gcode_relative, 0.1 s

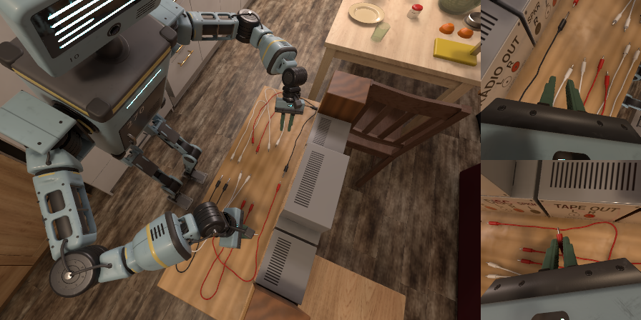R 606 -216 89, 47 16 -87, 33 -94 0, 10. L 574 246 74, 15 -48 -86, -96 -30 0, 21. Base. Camera 641 -306 844, -21 39 -90, 90 43 -2

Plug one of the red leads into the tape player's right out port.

T1 G91 G1 X3.0 Y-16.0 Z-8.4 A0.0 B-0.1 C-5.5 S0.1
T2 G91 G1 X-3.4 Y-9.0 Z-8.9 A0.0 B-0.1 C-5.7 S21.1
